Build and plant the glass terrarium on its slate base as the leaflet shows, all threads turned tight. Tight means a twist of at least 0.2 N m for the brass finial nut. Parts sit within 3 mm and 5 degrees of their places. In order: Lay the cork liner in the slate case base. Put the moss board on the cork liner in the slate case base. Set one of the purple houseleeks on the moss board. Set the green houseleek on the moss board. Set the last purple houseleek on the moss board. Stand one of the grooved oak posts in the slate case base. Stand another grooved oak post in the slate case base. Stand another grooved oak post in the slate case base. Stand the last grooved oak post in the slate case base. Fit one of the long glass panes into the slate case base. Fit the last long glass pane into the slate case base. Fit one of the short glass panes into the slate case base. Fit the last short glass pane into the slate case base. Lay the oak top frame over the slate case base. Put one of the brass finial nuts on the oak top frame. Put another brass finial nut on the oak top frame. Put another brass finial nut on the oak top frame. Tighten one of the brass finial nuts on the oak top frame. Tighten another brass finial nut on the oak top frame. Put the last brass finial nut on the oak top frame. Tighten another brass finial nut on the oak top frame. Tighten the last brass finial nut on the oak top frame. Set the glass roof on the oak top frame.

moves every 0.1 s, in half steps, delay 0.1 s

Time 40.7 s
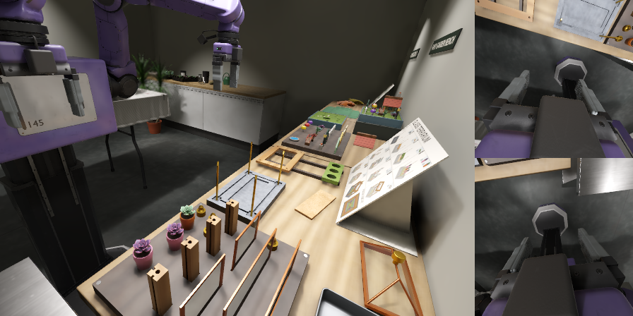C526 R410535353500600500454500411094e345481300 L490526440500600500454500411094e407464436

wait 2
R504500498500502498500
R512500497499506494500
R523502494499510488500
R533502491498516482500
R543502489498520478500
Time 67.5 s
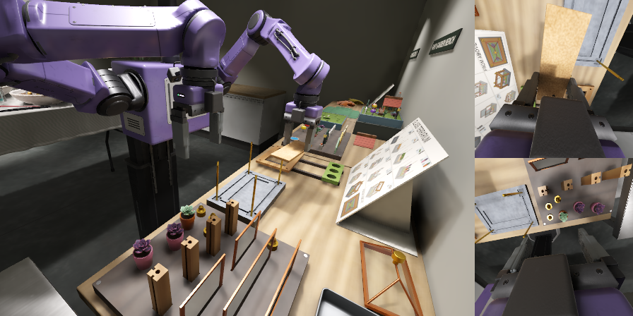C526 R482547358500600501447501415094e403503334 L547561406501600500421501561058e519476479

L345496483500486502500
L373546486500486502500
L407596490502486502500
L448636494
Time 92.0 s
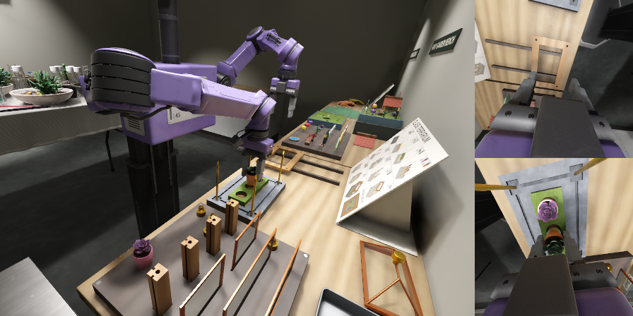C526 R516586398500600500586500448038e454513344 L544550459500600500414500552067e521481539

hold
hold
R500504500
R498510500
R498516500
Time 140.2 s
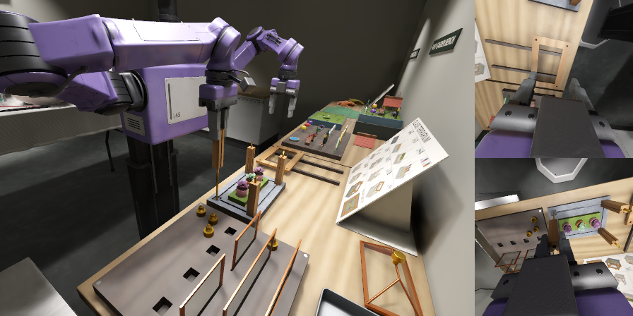C526 R490549384500600500552500586021e423506333 L544550460500600500414500552067e521481539

R500574500e505542488
R500596500e507554487
R500608500
R498608500
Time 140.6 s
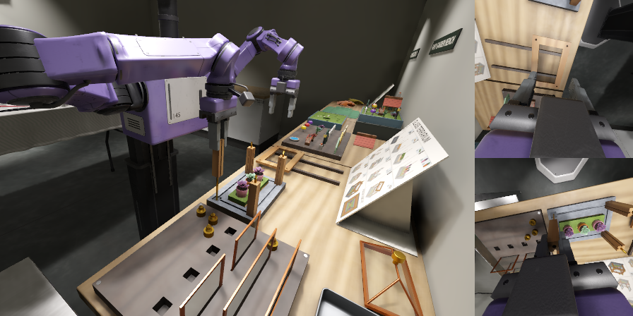C526 R490559384500600500552500586021e424511332 L544550460500600500414500552067e521481539

R498592500
R498572502
R500550500
R500536500
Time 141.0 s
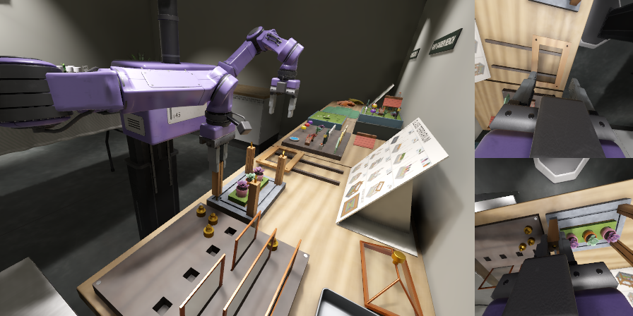C526 R490574384500600501552499586021e425518330 L544550460500600500414500552067e521481539

hold
hold
hold
hold
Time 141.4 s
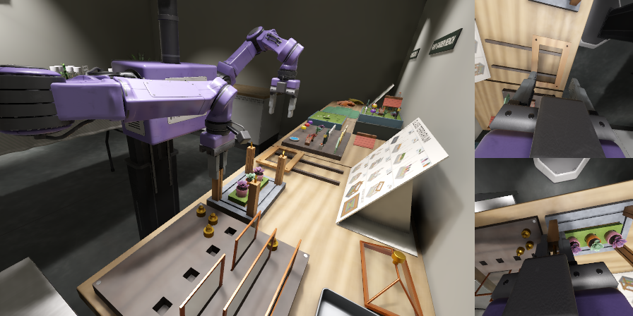C526 R490579384500600500552500586021e425520330 L544550460500600500414500552067e521481539

R500502500500500500513
hold
hold
hold
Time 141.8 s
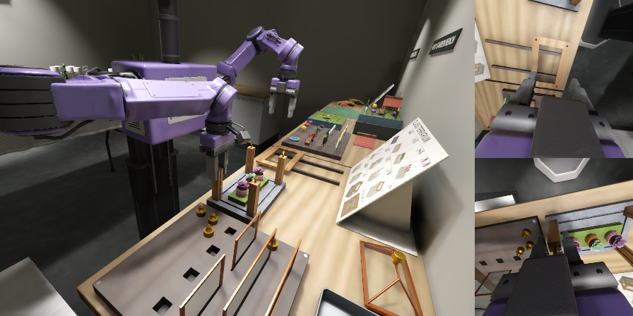C526 R490579384500600500552500586034e425520330 L544550460500600500414500552067e521481539

R500488500
R500470500e500490502
R501438494500514500500e494472503
R504402482500538500500e485450506
R511386455500564500490e477440510
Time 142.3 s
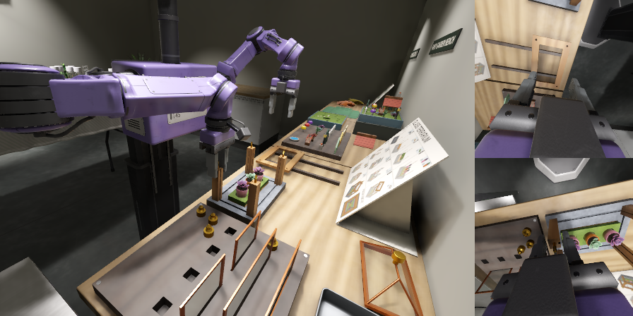C526 R490575384500600500553500585034e425519330 L544550459500600500414500552067e521481539

R521394420500582500500e465448506
R528428384500588500500
R535468357500584500500
R537498343500578500500
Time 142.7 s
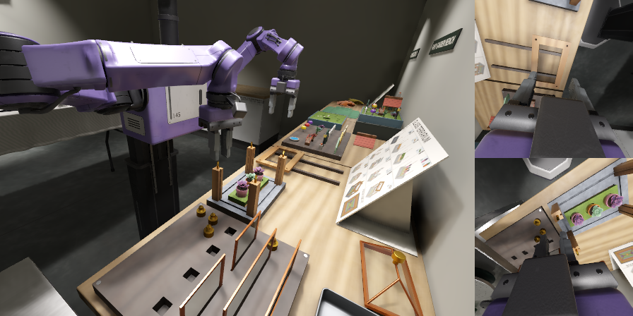C526 R492559374501600500581500559024e420511331 L544550460500600500414500552067e521481539

R538516337500572500500
R538524337500570500500e496518496
R538526337500570502500e510518497
R540528337498570502500e522516498
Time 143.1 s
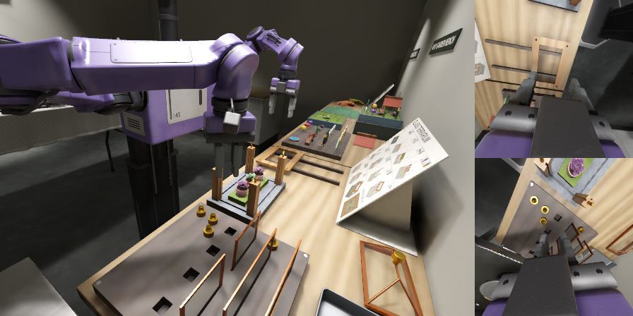C526 R498559349500600501598499521024e416512331 L544550459500600500414500552067e521481539

R540528337498570500500e532510501
R537538341498570500500e542514502
R534554351498574500500e550520503
R527576380498570500500
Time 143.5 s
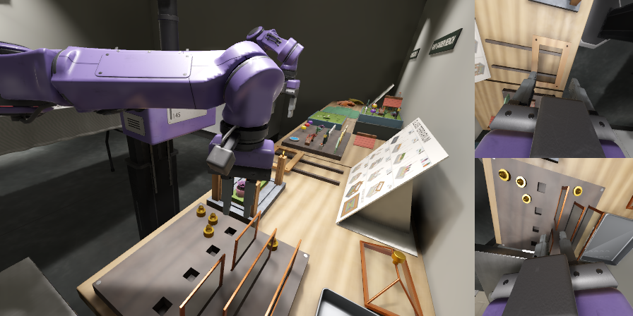C526 R504563324500600501599500483024e421514331 L544550459500600500414500552067e521481539

R518592422496558500500
R510592459496538500500
R504574484
R502548496
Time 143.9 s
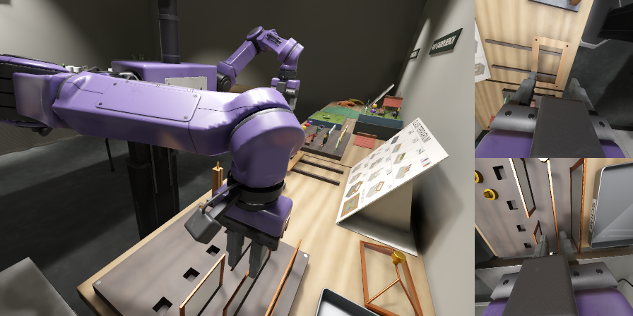C526 R508576308500600501587501451024e427518331 L544550459500600500414500552067e521481539

R500528500
hold
R500506500500500500500
hold
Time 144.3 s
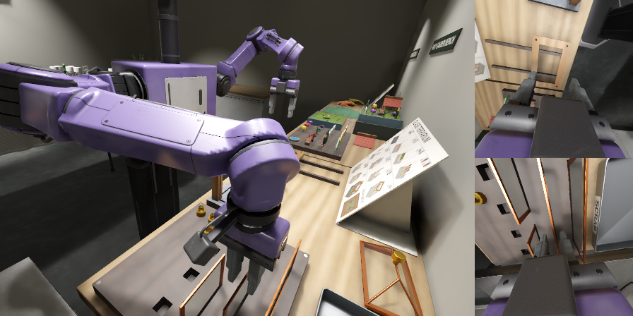C526 R508582308500600500586500448024e428520331 L544550460500600500414500552067e521481539

hold
hold
R500500502500500500476
hold
hold
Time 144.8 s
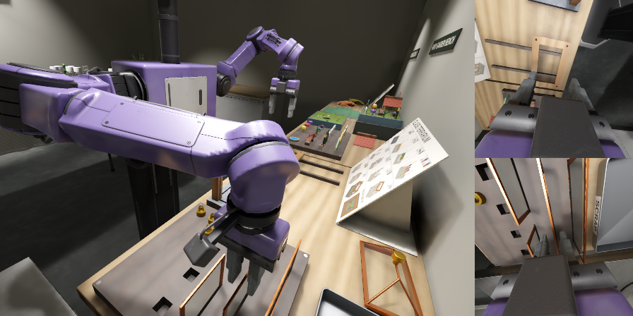C526 R508582308500600500586500448016e428520331 L544550460500600500414500552067e521481539

R500500500
R500484500
R500454500
R502420504e498474504
R503394512e499466506
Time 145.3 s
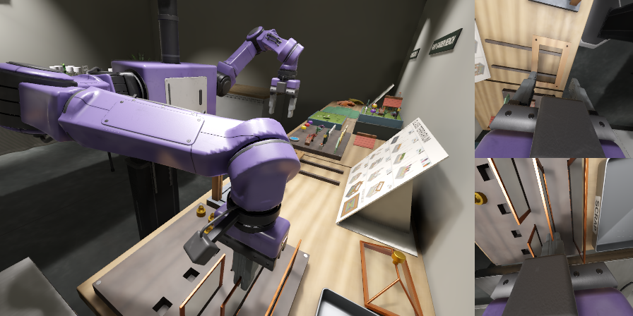C526 R508581308500600500586500448002e428519331 L544550459500600500414500552067e521481539

R506380535
R513372564
R522378597
R527396626
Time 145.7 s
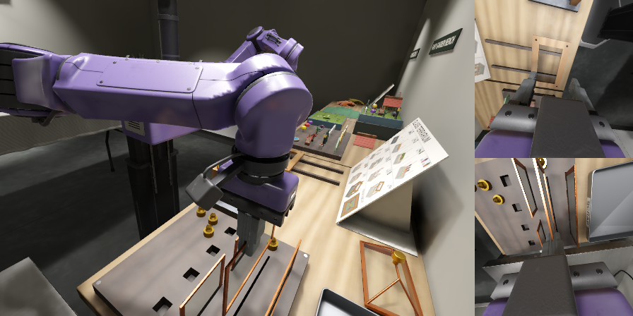C526 R509563312500600500586500448002e427513332 L544550459500600500414500552067e521481539

R531416644e522450522
R532432654
R533440658
R533444662
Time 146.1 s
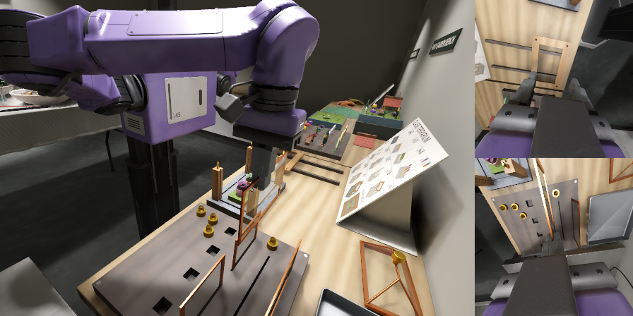C526 R514548332500600499586500448002e430504335 L544550460500600500414500552067e521481539

R533446662e548448543
R533446662e551450550
R533458660e557456552
R533480660e559464555
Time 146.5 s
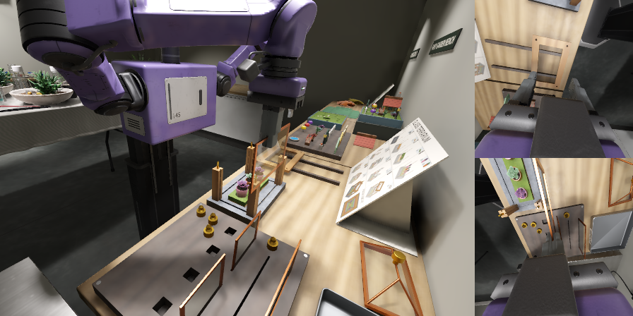C526 R519540357500600499586500448002e437495342 L544550459500600500414500552067e521481539

R529516640
R521556603
R512574560
R505568527
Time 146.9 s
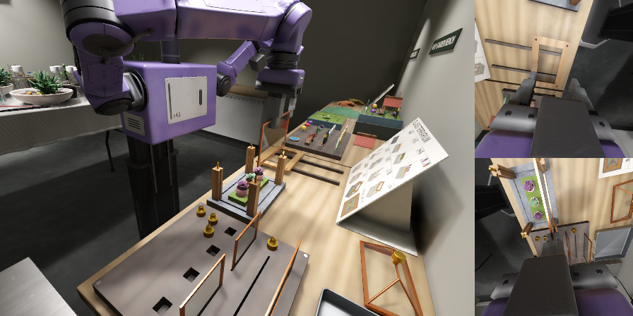C526 R524540380500600499586500448002e446491350 L544550460500600500414500552067e521481539

R501548508
R500528502
hold
hold
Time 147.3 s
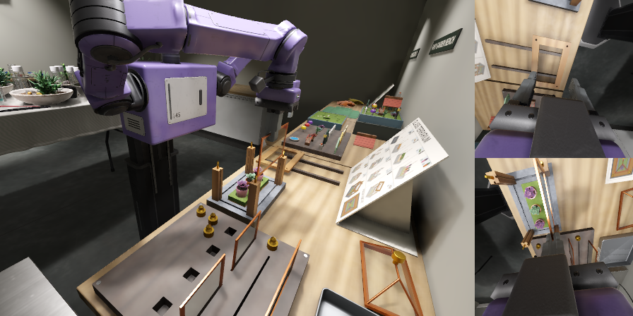C526 R525549383500600500586500448002e448494349 L544550459500600500414500552067e521481539

hold
hold
hold
hold
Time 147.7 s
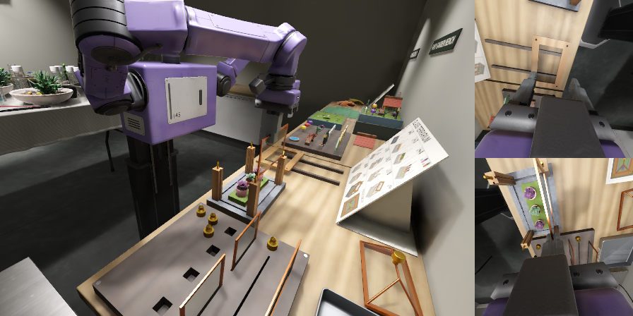C526 R525550383500600500586500448002e448494349 L544550460500600500414500552067e521481539

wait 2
R500502500
R498506500
R498508502
R498510502
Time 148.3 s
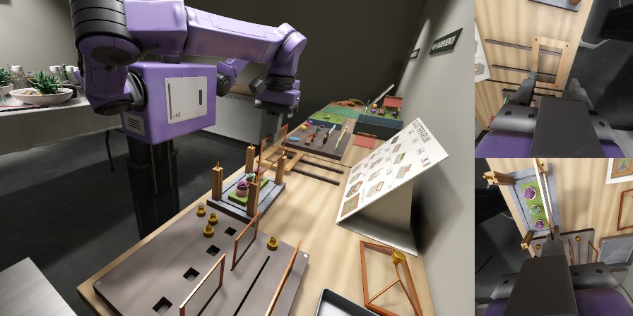C526 R525550383500600500586500448002e448494349 L544550460500600500414500552067e521481539

R500512502
R500514500e503512494
hold
hold
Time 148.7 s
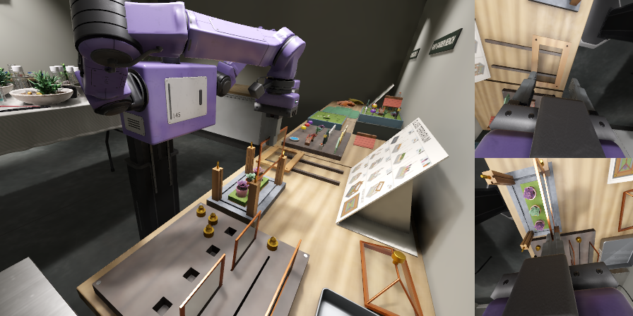C526 R525552384500600500586500448002e449495348 L544550460500600500414500552067e521481539

hold
hold
R500518500
R500538500
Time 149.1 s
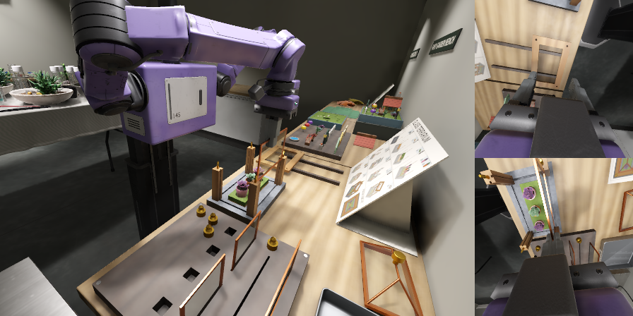C526 R525553383500600500586500448002e449496348 L544550459500600500414500552067e521481539

R500568500
R500588500e510540485
R498598500e512548483
R498598500e512552483
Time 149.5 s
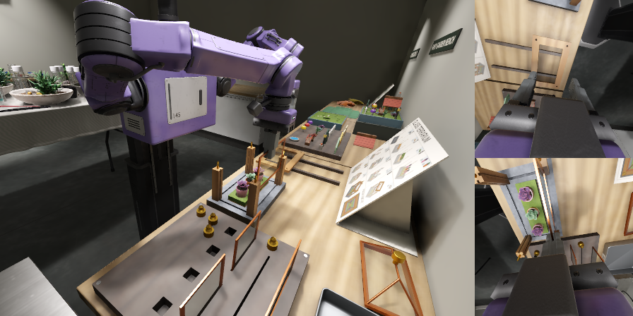C526 R525563384500600500586500448002e450499347 L544550460500600500414500552067e521481539

R498582500e511540489
R500564502
R500544502
R500530502
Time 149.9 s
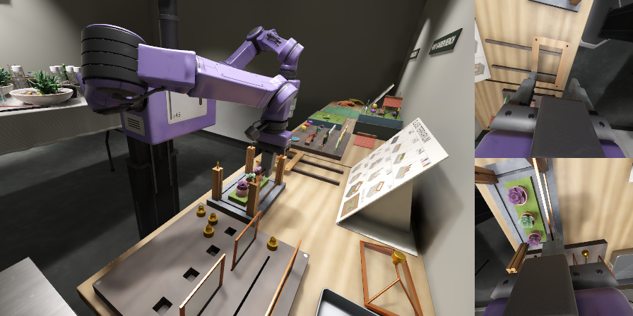C526 R525576383500600500586500448002e452506345 L544550459500600500414500552067e521481539

hold
hold
hold
R500502500500500500516
hold
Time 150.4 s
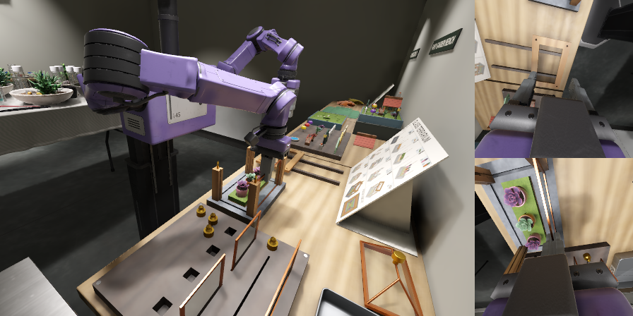C526 R525579384500600500586500448002e452508345 L544550460500600500414500552067e521481539

hold
hold
R498496500
R498480500
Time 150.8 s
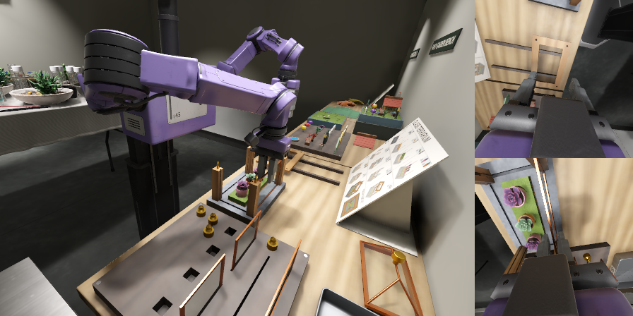C526 R525579384500600500586500448018e452508345 L544550459500600500414500552067e521481539

R498460496500500500506
R498426480e480472498
R497404453e469468493
R495416413e456480481
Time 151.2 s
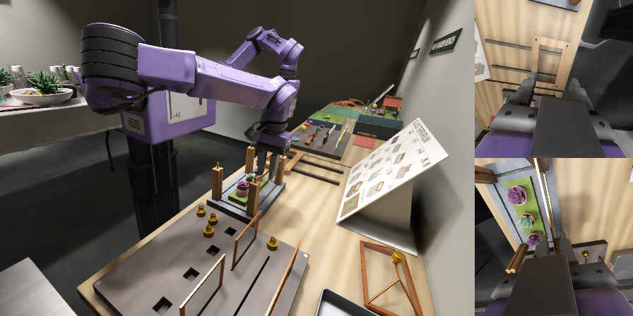C526 R525574383500600500586500448024e451505345 L544550460500600500414500552067e521481539

R491446376e449498470
R490478350e448516464
R489498336500500500500e451526465
R488506334e459530469
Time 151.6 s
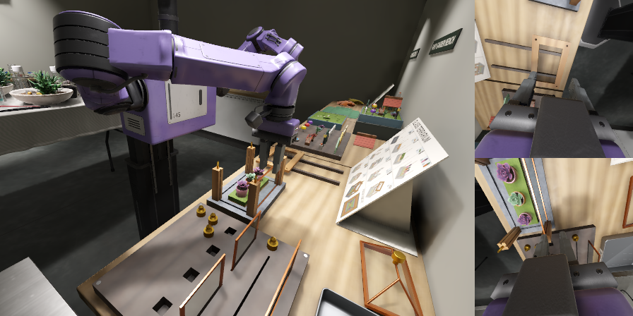C526 R524563367500600500586500448024e444504341 L544550460500600500414500552067e521481539

R488508334e467530474
R487508336e476530479
R488508334e485526486
R488508332e497528492
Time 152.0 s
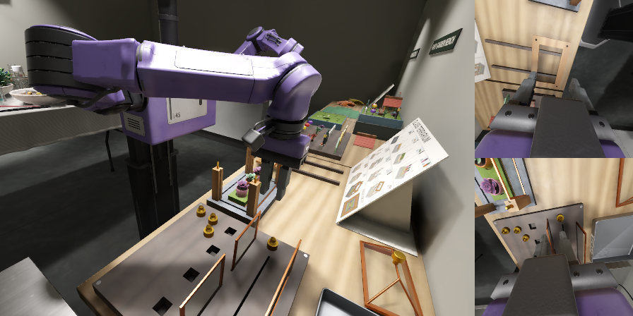C526 R522564341500600501586500448024e438508336 L544550460500600500414500552067e521481539

R488512334e508528497
R489526342e522536500
R489548358
R493574399
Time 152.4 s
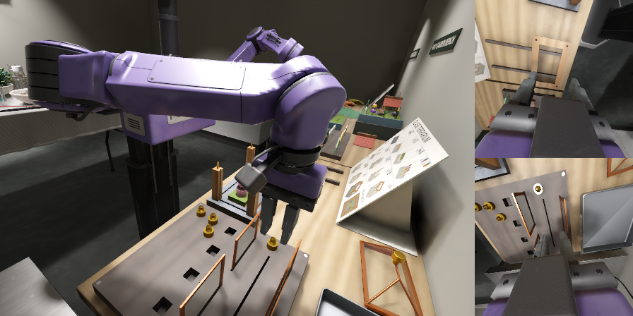C526 R520566315500600501586500448024e439513335 L544550459500600500414500552067e521481539

R496588441
R499578474
R501556492
R502532498
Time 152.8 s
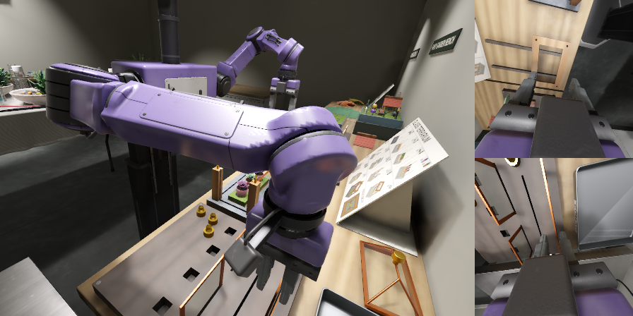C526 R519578301500600501586501448024e442520336 L544550459500600500414500552067e521482539

R502518502
hold
hold
hold
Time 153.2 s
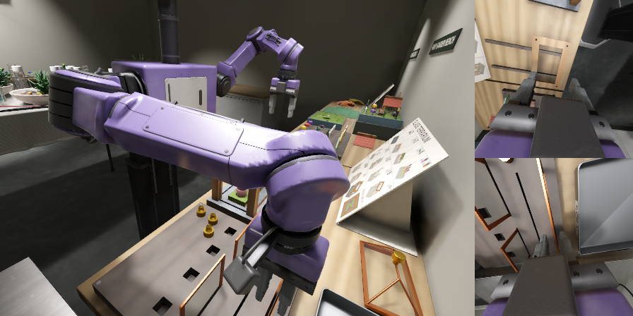C526 R519582301500600500586500448024e442521336 L544550460500600500414500552067e521482539

hold
R500500500500500500476
hold
hold
R500500500
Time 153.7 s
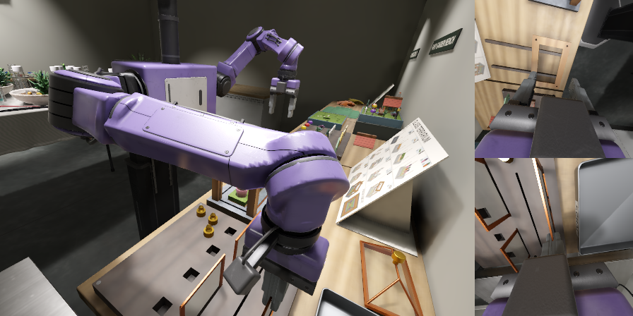C526 R519583301500600500586500448002e442521336 L544550460500600500414500552067e521481539

R500494500
R500468500
R500436500
R500406504e500466504
R497388514e491460505
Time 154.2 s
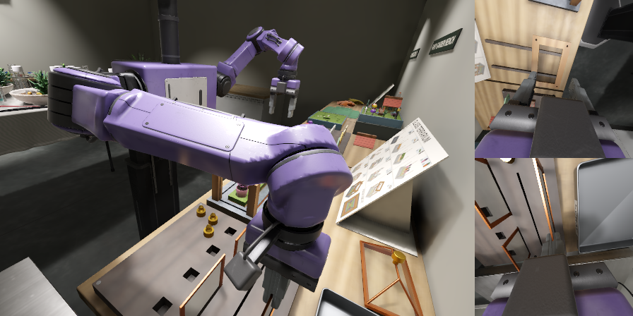C526 R519579301500600500586500448002e442520336 L544550459500600500414500552067e521482539

R492374535e482450502
R487370563e468442501
R480384596
R472404626
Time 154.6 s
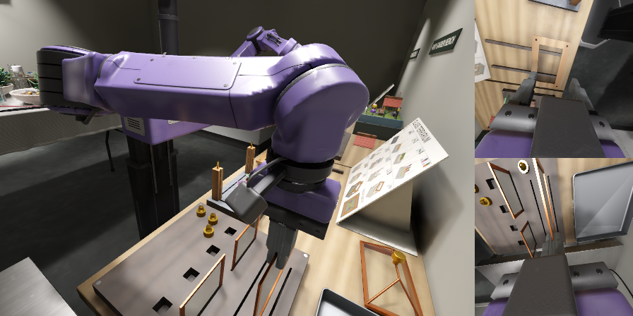C526 R518561305500600500586500448002e440512336 L544550459500600500414500552067e521481539

R468430647
R467448657
R465460661e457462503
R464464663e467464507
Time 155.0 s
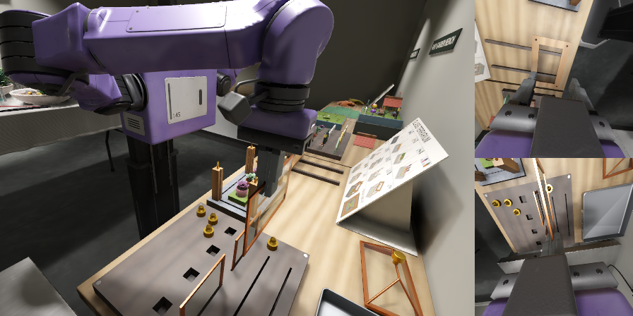C526 R514547326501600499586499448002e431504336 L544550460500600500414500552067e521481539

R464464665e477462512
R464464665e488456519
R466464665e495454524
R466464665e503450528
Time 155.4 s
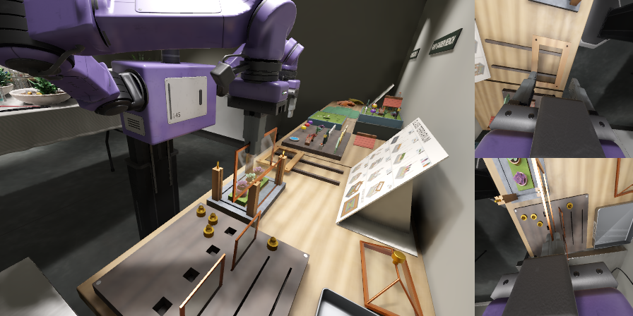C526 R509542351501600499586499448002e427498337 L544550459500600500414500552067e521481539

R466464665e511448533
R464468665e516446538
R465492661e524456539
R468520649
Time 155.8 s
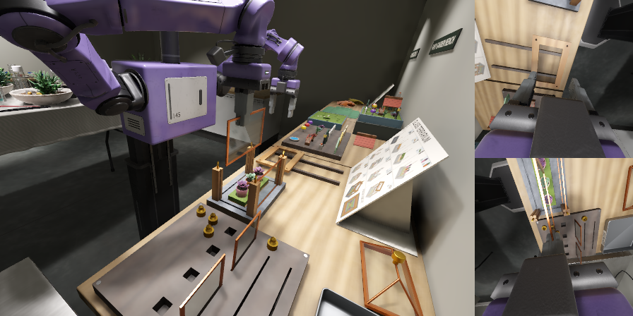C526 R504536377500600499586499448002e428489342 L544550459500600500414500552067e521481539

R475556616
R484580577
R492576539
R494560517
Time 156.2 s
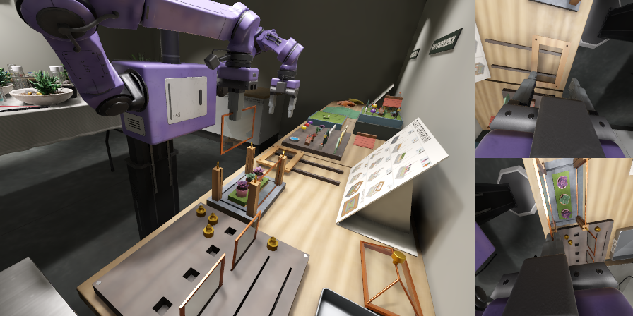C526 R500542397500600499586499448002e432486347 L544550460500600500414500552067e521481539

R497534506
R498520502
R500508502e505510494
hold
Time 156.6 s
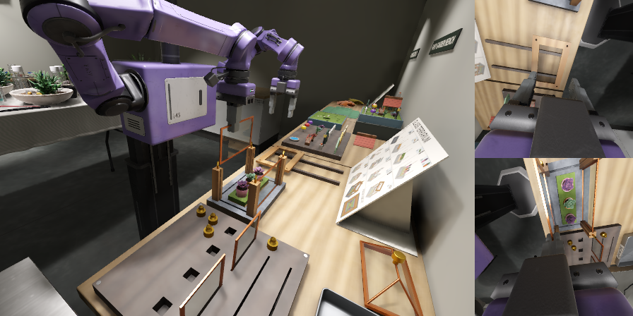C526 R499549399500600500586500448002e434488346 L544550459500600500414500552067e521481539

hold
hold
hold
hold
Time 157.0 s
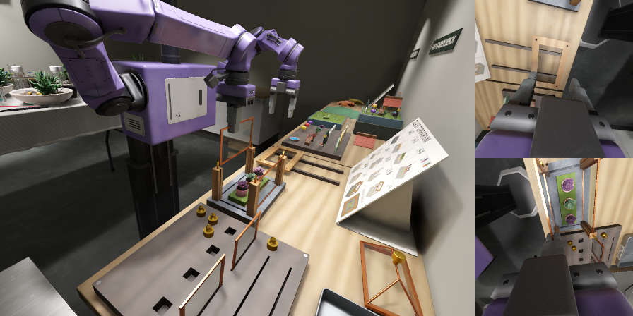C526 R499550399500600500586500448002e435489345 L544550459500600500414500552067e521481539

hold
R500502500
R500504500
R498506500
R498508500
R500510500
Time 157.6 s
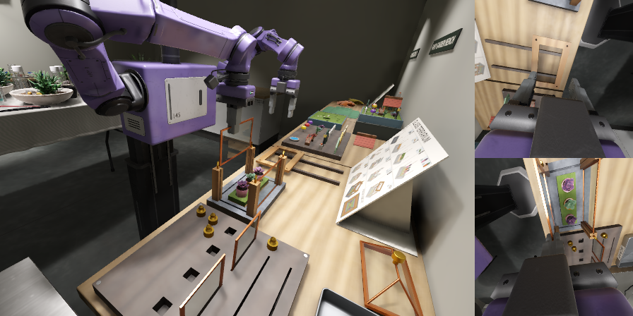C526 R499551399500600500586500448002e435489345 L544550459500600500414500552067e521481539

R500512500
R500510500
hold
hold
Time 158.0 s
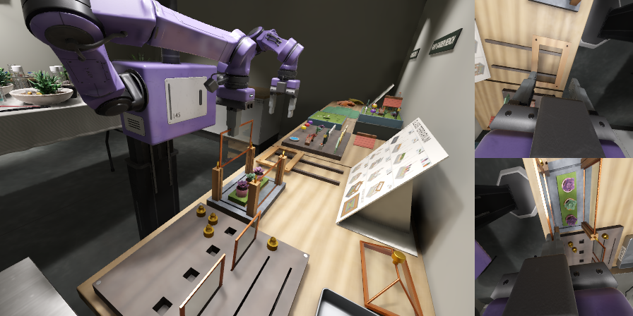C526 R499553399500600500586500448002e435489345 L544550459500600500414500552067e521481539

hold
hold
R500516500
R500538500
R500568500
